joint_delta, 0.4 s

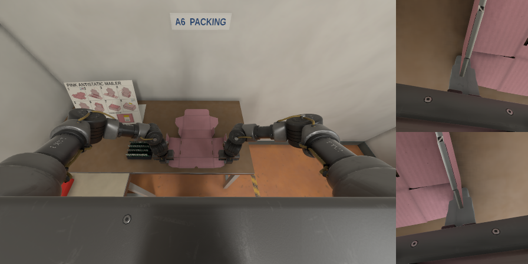R joints 58 21 -109 84 -56 -26 -30, 413 -171 812, 0 -1 -100, 0 -100 1, 0. L joints 61 22 -116 86 -51 -24 -29, 414 192 812, 0 0 -100, 0 -100 0, 0. Torso joints 937. Base. Head 0 58. Camera 118 0 1619, 53 0 -85, 0 -100 0

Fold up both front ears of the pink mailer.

R510495495514493501520500 L506496505514486495517500 B500500500
